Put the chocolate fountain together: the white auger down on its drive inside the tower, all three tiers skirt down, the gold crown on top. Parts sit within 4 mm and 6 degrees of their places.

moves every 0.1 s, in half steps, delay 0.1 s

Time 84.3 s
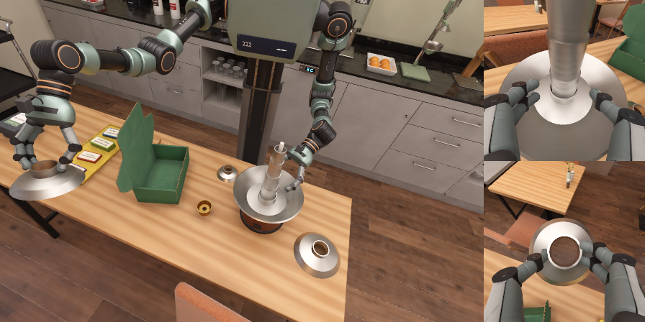C546 R403603338493572431400491500042t500470645i512531646m488528646e439585447 L552658384435553446437502577077t500548646i512454647m488454646e610635492

L543472497484526479500
L548468479476534473500
L551470468471540468500
L551474459467546463500
L549480458467546461500
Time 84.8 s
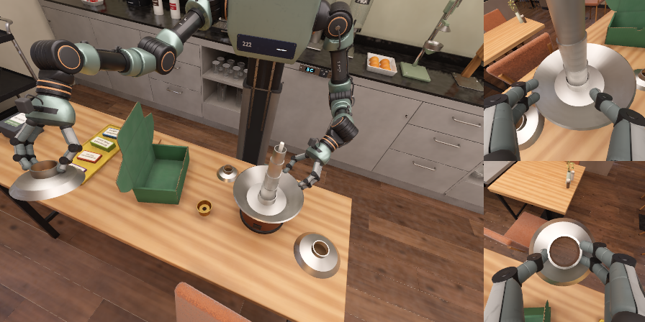C546 R403603337493572431400491500042t500470645i512531646m488528646e439585447 L564651378434560455470534589077t500548646i512453647m488454646e628629479

L544488457467544461500
L538496457465544462500
L535502460465544462500
L535508462466544459500
L533516462466540459500
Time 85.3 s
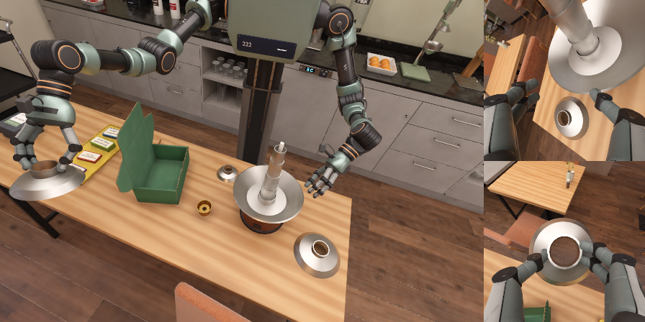C546 R403603337493572431400491500042t500470645i512531646m488528646e439585447 L575651366440570461524562574078t500548646i512453647m488454646e629625465

L530522465466540459500
L527528470468540459500
L525532471472538458500
L523538471474538457500
L520540474474536457500
